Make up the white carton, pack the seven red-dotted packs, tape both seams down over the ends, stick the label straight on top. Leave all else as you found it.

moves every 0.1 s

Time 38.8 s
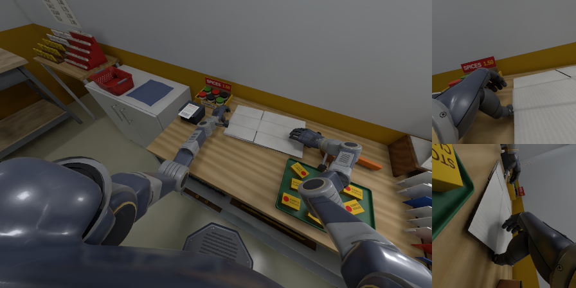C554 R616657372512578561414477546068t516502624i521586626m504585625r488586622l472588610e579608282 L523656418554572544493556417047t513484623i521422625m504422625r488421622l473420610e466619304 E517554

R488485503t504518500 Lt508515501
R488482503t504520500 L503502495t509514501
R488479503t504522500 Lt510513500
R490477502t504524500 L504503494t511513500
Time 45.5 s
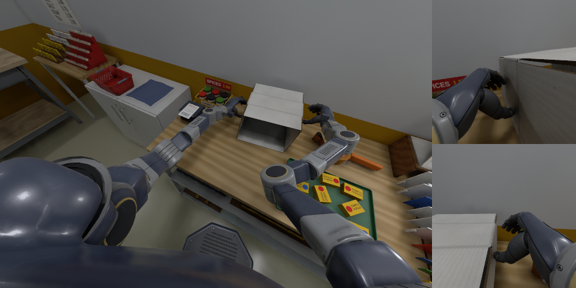C554 R614623383469564570561457567061t514509624i521586626m504585625r488586622l472588610e550603289 L544640413573565521473556421062t514492625i521414625m504414625r487414622l473412610e461608317 E517554

R499544500509497496500e511515489
R497542500508493492500 L502499497
R495529501504490490500t502498500 L503499497
R494515502501489491500 Lt502501499
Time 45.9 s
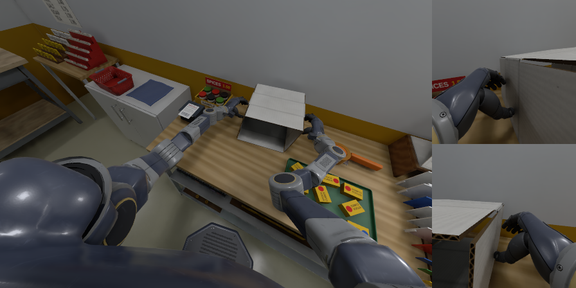C554 R613639383467562571547445569061t513509624i521586626m504585625r488586622l472588610e557608286 L545640413573565521473556421062t513491625i521414625m504414625r487414622l473412610e461608317 E517554

R494506502499490493500t503498500 Lt503501499
R495501502498494496500 L500499498500500499500
Rt503498500 Lt504501500
hold
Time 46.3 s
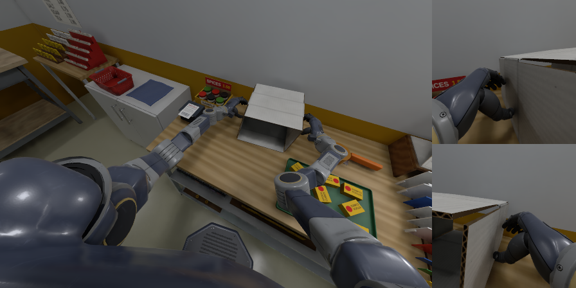C554 R612640384466565568539444573063t515508624i521586626m504585625r488586622l472588610e561608286 L545640413573565521473556421063t513492623i521415625m504414625r487414622l473412610e461608317 E517554

Ri501499499 Lt505501501
hold
Ri501498499
Lt506501501
R497488499497499503500i501498500 L501487497497501500500
